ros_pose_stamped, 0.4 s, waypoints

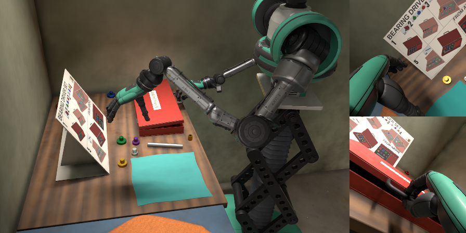R 391 -282 60, 58 15 -80, 78 19 60, 0, tips 15 47 122, 23 56 124, 6 55 123, -10 43 56, -22 42 51. L 545 244 260, 0 0 -100, -100 0 0, 96, tips 15 12 123, 21 -106 124, 4 -106 125, -13 -107 122, -28 -104 102. Base. Camera 359 1146 810, 3 -86 -51, -100 -6 3
right_pose: {position: {x: 0.3912, y: -0.2817, z: 0.0604}, orientation: {x: 0.584, y: 0.748, z: 0.250, w: 0.192}}
right_gripper: {position: 0.0000}
right_thumb: {thumb_x: 0.0152, thumb_y: 0.0473, thumb_z: 0.1225}
right_index: {index_x: 0.0231, index_y: 0.0563, index_z: 0.1245}
right_middle: {middle_x: 0.0055, middle_y: 0.0553, middle_z: 0.1234}
right_ring: {ring_x: -0.0099, ring_y: 0.0428, ring_z: 0.0555}
right_little: {little_x: -0.0219, little_y: 0.0421, little_z: 0.0506}
left_pose: {position: {x: 0.5452, y: 0.2442, z: 0.2602}, orientation: {x: 0.707, y: -0.707, z: 0.000, w: 0.000}}
left_gripper: {position: 0.0960}
left_thumb: {thumb_x: 0.0150, thumb_y: 0.0120, thumb_z: 0.1231}
left_index: {index_x: 0.0211, index_y: -0.1057, index_z: 0.1242}
left_middle: {middle_x: 0.0040, middle_y: -0.1062, middle_z: 0.1253}
left_ring: {ring_x: -0.0126, ring_y: -0.1069, ring_z: 0.1215}
left_little: {little_x: -0.0281, little_y: -0.1044, little_z: 0.1022}
base: {forward: 0.0000, left: 0.0000, turn_left: 0.000}

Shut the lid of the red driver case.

right_pose: {position: {x: 0.3902, y: -0.2815, z: 0.0523}, orientation: {x: 0.582, y: 0.748, z: 0.252, w: 0.195}}
right_thumb: {thumb_x: 0.0179, thumb_y: 0.0575, thumb_z: 0.1183}
right_index: {index_x: 0.0219, index_y: 0.0496, index_z: 0.1221}
right_middle: {middle_x: 0.0054, middle_y: 0.0530, middle_z: 0.1223}
right_ring: {ring_x: -0.0100, ring_y: 0.0426, ring_z: 0.0557}
right_little: {little_x: -0.0216, little_y: 0.0421, little_z: 0.0506}
base: {forward: 0.0001, left: 0.0002, turn_left: 0.000}
